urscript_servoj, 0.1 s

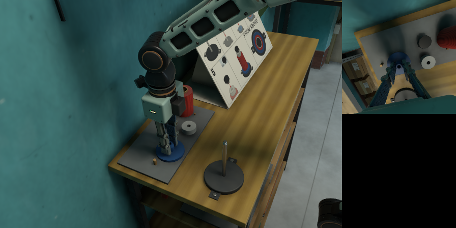R joints -5 54 -3 72 2 54 13, 646 30 40, 1 -1 -100, -20 -98 1, 23. Torso joints 360. Camera 413 554 643, 29 -70 -66, -95 -31 -9
servoj([-0.0810, 0.9471, -0.0509, 1.2502, 0.0409, 0.9403, 0.2338])
rq_move(212)
set_torso([0.360])

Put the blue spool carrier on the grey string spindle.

servoj([-0.0816, 0.9384, -0.0514, 1.2510, 0.0403, 0.9481, 0.2343])
rq_move(226)
